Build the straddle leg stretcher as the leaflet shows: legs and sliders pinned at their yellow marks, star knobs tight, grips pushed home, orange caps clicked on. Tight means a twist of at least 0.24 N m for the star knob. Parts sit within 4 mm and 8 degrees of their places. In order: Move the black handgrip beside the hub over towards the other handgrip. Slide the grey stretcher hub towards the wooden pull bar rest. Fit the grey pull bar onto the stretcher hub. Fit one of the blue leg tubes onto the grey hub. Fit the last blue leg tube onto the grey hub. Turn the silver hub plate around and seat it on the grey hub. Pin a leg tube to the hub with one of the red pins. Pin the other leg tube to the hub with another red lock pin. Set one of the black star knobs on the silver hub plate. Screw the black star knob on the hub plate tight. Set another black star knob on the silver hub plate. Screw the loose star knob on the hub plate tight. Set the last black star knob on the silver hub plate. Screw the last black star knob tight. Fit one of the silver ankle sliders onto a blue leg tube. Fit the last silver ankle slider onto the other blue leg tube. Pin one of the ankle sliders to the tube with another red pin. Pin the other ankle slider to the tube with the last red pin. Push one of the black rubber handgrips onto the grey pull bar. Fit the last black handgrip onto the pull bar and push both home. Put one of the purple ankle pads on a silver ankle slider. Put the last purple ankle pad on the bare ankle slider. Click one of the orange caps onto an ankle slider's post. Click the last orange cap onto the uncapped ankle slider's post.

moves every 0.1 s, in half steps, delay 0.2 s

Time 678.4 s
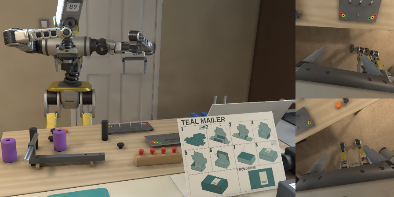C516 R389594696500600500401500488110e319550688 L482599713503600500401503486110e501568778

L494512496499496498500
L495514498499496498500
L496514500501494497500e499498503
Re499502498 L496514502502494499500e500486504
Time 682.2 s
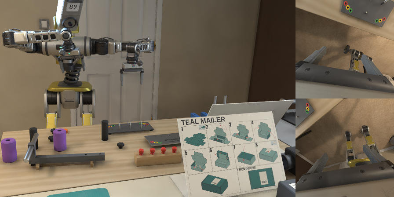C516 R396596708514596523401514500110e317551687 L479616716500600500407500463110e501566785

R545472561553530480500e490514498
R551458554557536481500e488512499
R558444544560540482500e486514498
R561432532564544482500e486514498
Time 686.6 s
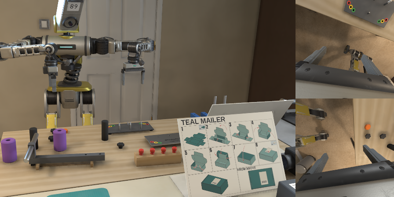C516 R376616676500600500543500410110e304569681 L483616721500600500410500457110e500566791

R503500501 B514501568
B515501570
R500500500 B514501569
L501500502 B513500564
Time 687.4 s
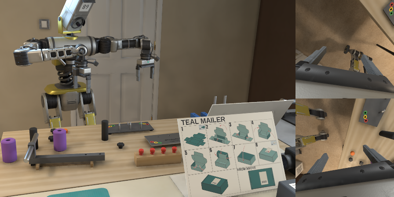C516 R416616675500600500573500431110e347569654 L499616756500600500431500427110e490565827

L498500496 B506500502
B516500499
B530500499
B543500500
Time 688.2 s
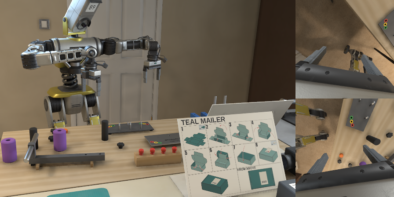C516 R429616658500600500574500433110e360569638 L511616740500600500433500426110e499566814

B558500500
B551500499
B541500499
B530500500
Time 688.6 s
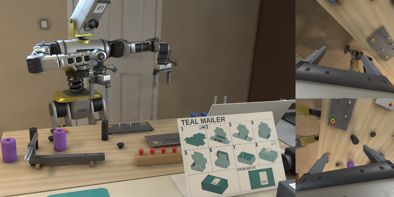C516 R444616635500600500574500433110e374569616 L525616718500600500433500426110e513566791

B517500500
hold
hold
hold
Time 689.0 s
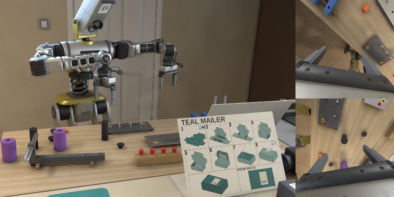C516 R450616626500600500574500433110e381569604 L531616708500600500433500426110e521566779

hold
hold
hold
hold
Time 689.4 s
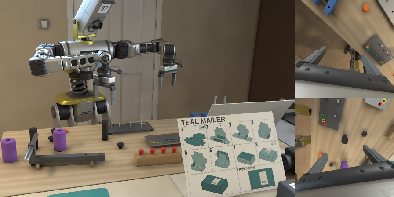C516 R449616626500600500574500433110e381569604 L531616708500600500433500426110e521566780

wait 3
R500504500500508500500
R500510500500518500500
R501520502500534500500
R503528501500550500470
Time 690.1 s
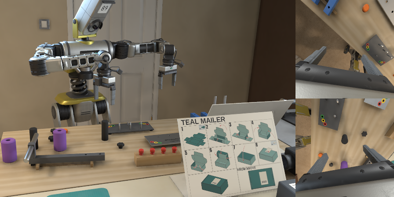C516 R449616626500600500571500430110e381570604 L531616708500600500433500426110e521566780

R503534501500558500500
R503538501500562500466
R503538501500566500500
R503536501500566500500
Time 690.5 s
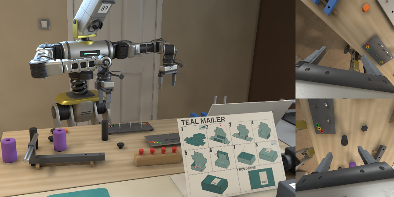C516 R450622626500600500546500411080e381573604 L531616708500600500433500426110e521566780

R503534501500562500500
R503530501500554500500e498512501
R501522502500540500500
R500514500499526498500
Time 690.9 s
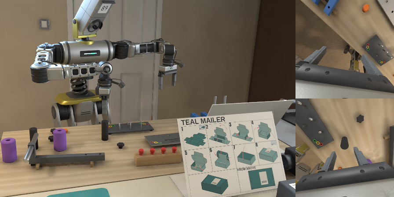C516 R450630627500600500494500400056e382578605 L531616708500600500433500426110e521566780

hold
hold
R500500500500500500500
hold
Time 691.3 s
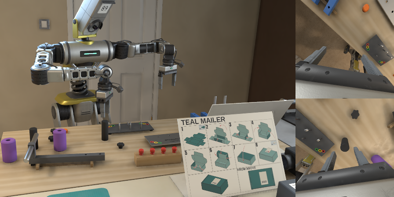C516 R450633627500600500478500402056e381579605 L531616708500600500433500426110e521566779

hold
R500508500
R500518500
R500534500501500502500
R498546501
R498556501
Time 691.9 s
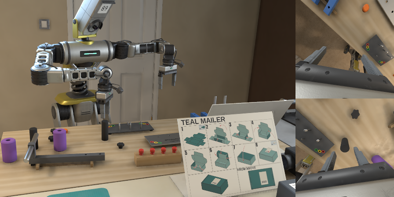C516 R450635627500600500478500402056e381580605 L531616708500600500433500426110e521566779

R500560500
R500560500
R500554500
R500538500
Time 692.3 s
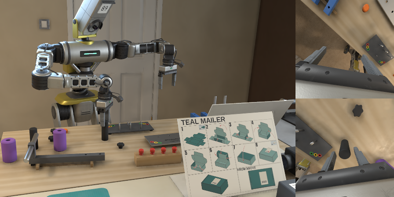C516 R450648627499600500478500402056e381588607 L531616708500600500433500426110e521566779

R500522500
R500510500
R500504500
hold
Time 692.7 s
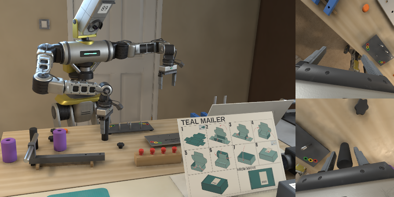C516 R450655627499600500478500402056e381591608 L531616708500600500433500426110e521566779

R500500500500500500497
hold
R500500500500500500497
hold
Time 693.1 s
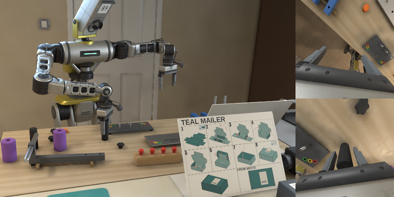C516 R450656627500600500478500402053e381591608 L531616708500600500433500426110e521566779

R500500500500500500497
hold
R500500500500500500497
hold
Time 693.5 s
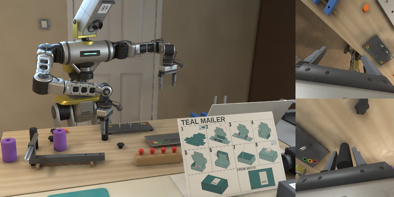C516 R450656627500600500478500402046e381591608 L531616708500600500433500426110e521566779

R500500500500500500497
hold
R500498500500500500497
hold
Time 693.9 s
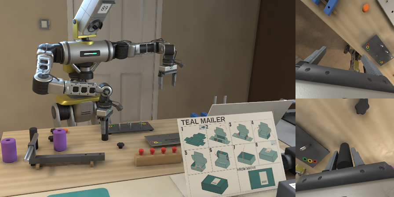C516 R450656627500600500478500402040e381591608 L531616708500600500433500426110e521566779

R500500500500500500497
hold
R500500500500500500497
R500500500
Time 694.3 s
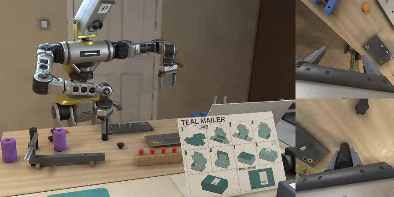C516 R450655627500600500478500402034e381591608 L531616708500600500433500426110e521566779

R500500500500500500497
hold
R500500500500500500497
hold
R500500500500500500497
R500498500
R500490500500500500497
R500478500
R496456500500502500500e494474492
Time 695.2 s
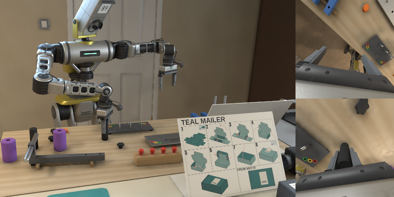C516 R450655627499600500478500402032e381591608 L531616708500600500433500426110e521566779

R484442499500506500497e483466488
R442448493500518500500
R397466490500530500500
R376478488500536500500
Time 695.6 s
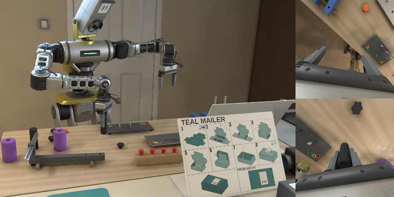C516 R445644626500600500472500404032e376585605 L531616708500600500433500426110e521565780

R372486490500536500500
R372490490501536502500
R371492491501536502500
R371496491501536502500
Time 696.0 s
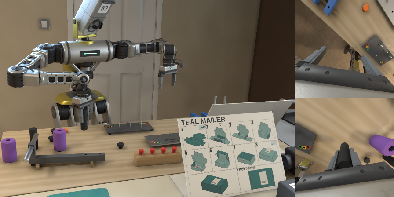C516 R421641624500600500451500413032e355583605 L531616708500600500433500426110e521565780

R372498488501536502500
R372498488501536502500
R372498490500536500500
R372500490500536500500
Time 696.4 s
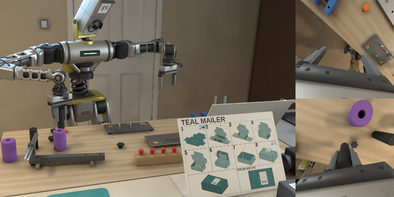C516 R393640621500600500429500430032e325577616 L531616708500600500433500426110e521565780

R372504490501536502500
R372506488501536502500e433452618
R376512488500534500500e452458612
R397526492500530500500e471468581
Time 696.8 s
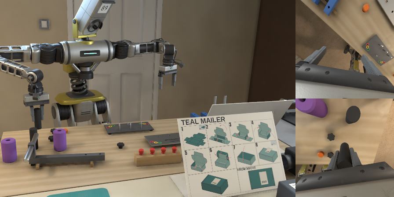C516 R362640618500600500411500454032e299564645 L531616708500600500433500426110e521566780

R421540495501524502500e486482546
R458538495
R486526498
R500514500
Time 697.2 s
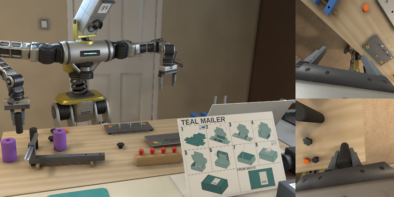C516 R345647617500600501405500470032e295559657 L531616708500600500433500426110e521565780

hold
hold
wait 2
R500502500500502500500
R500506500
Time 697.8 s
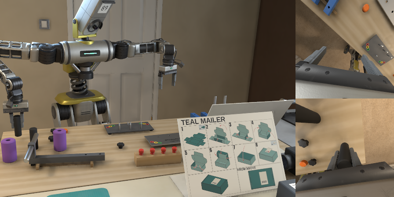C516 R345649617500600500405500470032e295560656 L531616708500600500433500426110e521565780

R501514502
R499520503498500501500
R498522501
R500520500
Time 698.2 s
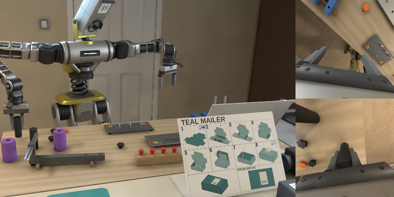C516 R345652617500600500404500471032e296560654 L531616708500600500433500426110e521565780

R502516499
R500510500
R500504500
hold
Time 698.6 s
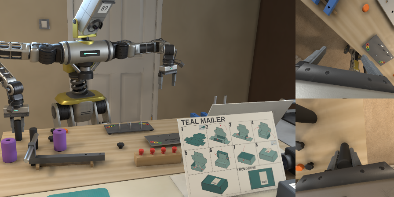C516 R345655617499600500404499471032e296561652 L531616708500600500433500426110e521565780

hold
R500500500500500500524
hold
hold
hold
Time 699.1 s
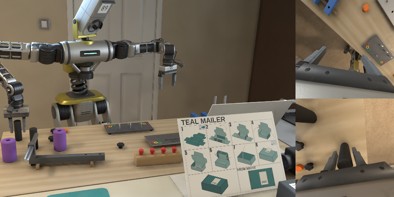C516 R345655617499600500404499471056e296561652 L531616708500600500433500426110e521565780

R500496500 L495504494500502500500
R500486500 L485510482500506500500
R500470500 L469524466500510500500
R500452500 L449538446500516500500
R500438500 L434548429500522500493
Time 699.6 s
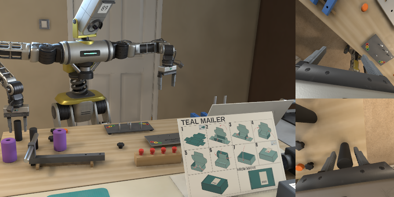C516 R345653617500600500404499471056e296560654 L529617706500600500430500428110e523566776

R500432500 L429552421500526500500
R513434485500492500500e497504512 L428552419500526500492
R534436463502474499500e506520471 L425552418498526501500
R556444439502458499500e517530431 L425554418498526501495
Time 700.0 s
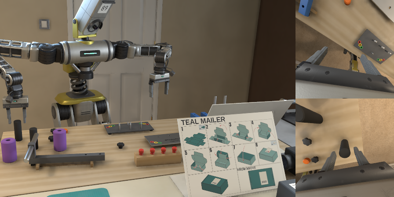C516 R345640617499600499405499470056e294558660 L515628690500600501419500441095e531573757

R573458423500450500500 L427554417500526500500
R582470414500446500500 L429552421500524500500e492542387
R585476411500446500500 L430550424498524501500e483536396
R585482411500446500500 L442542436498520501500e481528414
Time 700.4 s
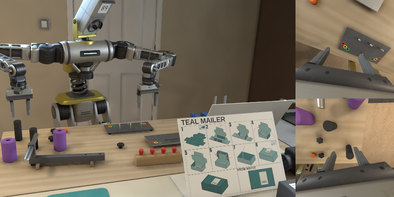C516 R356630606500600500416500446056e298563647 L501638674500600501410500456090e533581738

R585486411500446500500 L460528457498514501500
R584492409500444500500 L480514476498508501500
R584498409498444501500
R585508411497446499500e595514434 L499502498
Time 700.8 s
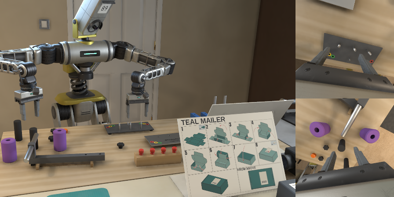C516 R377625584500600501449501414056e318572620 L488647660500600500405500470090e529588718

R583518412497446499500e601510443 L500500500
R575534418498446501500
R564556429498448501500
R545564449497458499500
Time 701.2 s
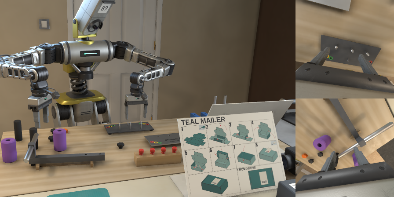C516 R395627565500600501488501401056e341575607 L488648659500600500405500470090e529587718

R521554473497472499500
R504534489497484499500
R498516496
hold
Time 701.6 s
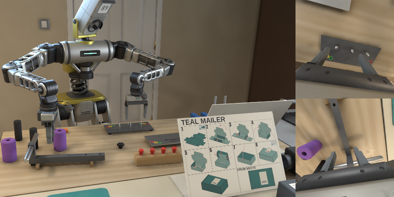C516 R404638557500600501514501401056e351579605 L488648659500600500405500470090e529587718

hold
hold
hold
L500506500
L500516500
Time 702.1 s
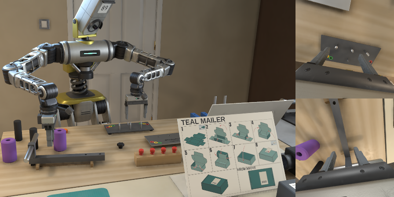C516 R403640556500600500517500401056e350580605 L488648660500600500405500470090e529587718

L501530502
L501540502501500497500
L500546500
L499546498
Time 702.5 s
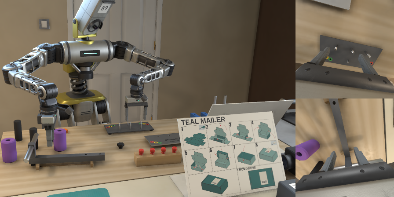C516 R403640556500600500517500401056e350580605 L488652660500600500405500470090e528590718

L500534500
L501520502
L502508499
L500504500
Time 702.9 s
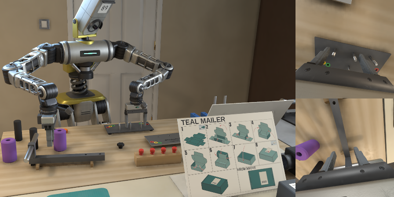C516 R403640556500600500517500401056e350580605 L488661660501600501405501470090e527593718

hold
hold
L500498500500500500460
L500498500500500500460
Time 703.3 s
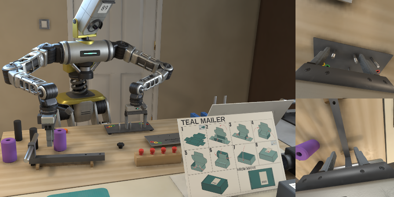C516 R403640556500600500517500401056e350580605 L488662660501600500405501470090e527594718

L500500500500500500460
L500500500500500500490
L500500500500500500490
L500500500500500500490
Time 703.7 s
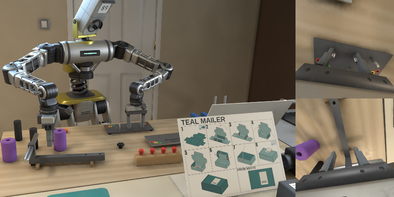C516 R403640556500600500517500401056e350580605 L488661660501600500405501470068e527593718

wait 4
L486500489
L472500478
L456500465
L449500460498498501500
L446500454
L444500451
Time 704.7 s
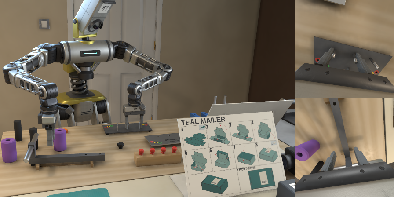C516 R404640556500600500517500401056e351580605 L484661655500600501404501471068e524595711

L450498448
L454498446500500500490e465502443
L461498448498500501460e466498445
L473498464498502501460
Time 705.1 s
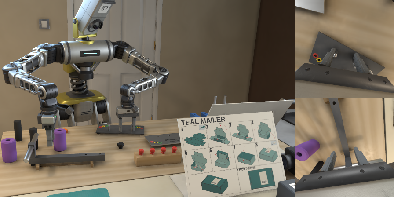C516 R403640556500600500517500401056e350580605 L475662646501600501405501469059e517597700

L486496484498502501460
L489496496498502501460
L491500500498500501481
L501500502502500499500
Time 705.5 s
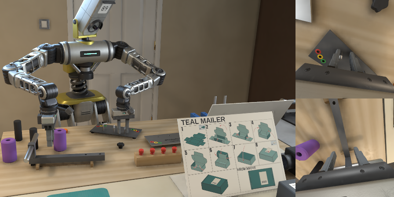C516 R403640556500600500517500401056e350580605 L472661640501600501405501469009e515597696

hold
hold
hold
hold
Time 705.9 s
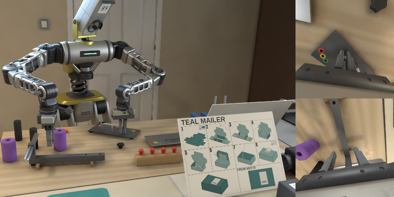C516 R403640556500600500517500401056e350580605 L472661639500600500405500470008e515597696

R502484504499502498500
R505468511498504496500
R517456536497508493500
R530454565498512490500
R539464590497514488500
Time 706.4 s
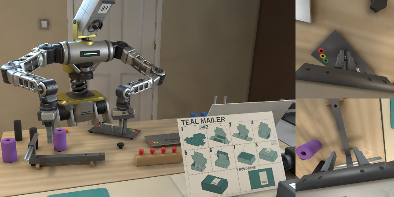C516 R405634560503600499513498401056e347579606 L472661639500600500405500470008e515597696

R545484603499516487493
R548500610499516487500
R548508610499514487495e484506507
R548516610500514487500e491508504
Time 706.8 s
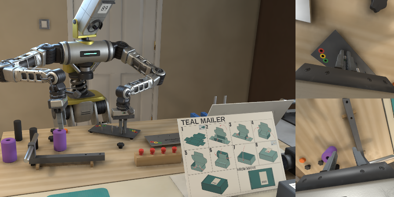C516 R414630581512599495502495400049e340579608 L472661639500600500405500470008e515597696

R548520610500516487495
R548524610500516487500
R547524608500514485496
R546526606501514484500
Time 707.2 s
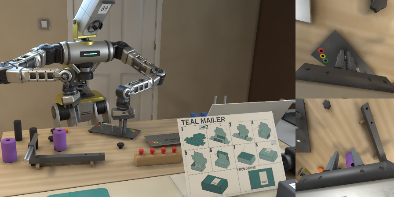C516 R423633602520598493492495401038e339581609 L472661639500600500405500470008e515597696

R546528606502514486500
R546530606500514487500
R546532605500514487500
R541532600502514486500
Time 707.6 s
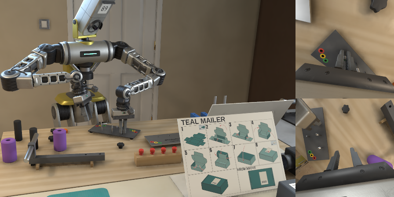C516 R434640628530595490479496402034e350591608 L472661639500600501405500470008e515597696

R539528590502512486500
R529520568502510490500
R517514543501506493500
R509508520
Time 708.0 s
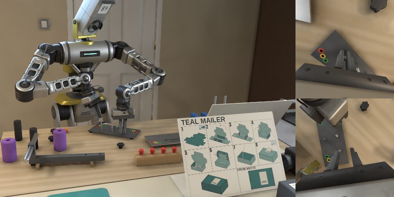C516 R441645647538592488470500405034e363603611 L472661639500600501405500470008e515597696

R502502505500500500500e506496499
hold
hold
hold
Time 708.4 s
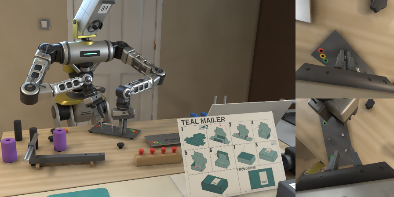C516 R443646649539591488469500405034e365604612 L472661639500600501405500470008e515597696

R502508499
R504516498
R507528497
R510538493
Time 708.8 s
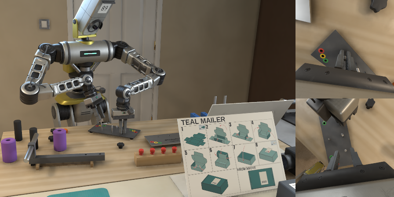C516 R443648649539591488469500405034e364605612 L472661639500600501405500470008e515597696

R507544497
R502544499
R500534500
R498522501
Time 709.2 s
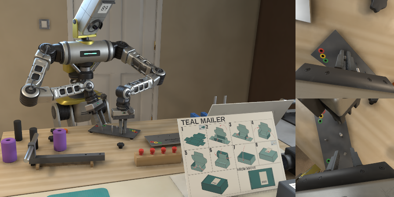C516 R444657648539591488469500405034e363608614 L472661639500600501405500470008e515597696

R500510500
hold
hold
R500498500500500500466
